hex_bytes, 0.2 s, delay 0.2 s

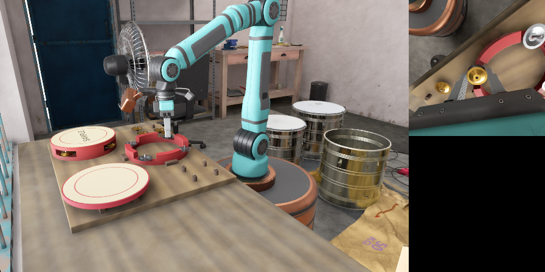R -135 366 1020, 0 100 0, 15 0 -99, 44. Camera 424, 0 35 94, 100 0 0

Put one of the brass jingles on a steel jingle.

7F77FB80B800800800824
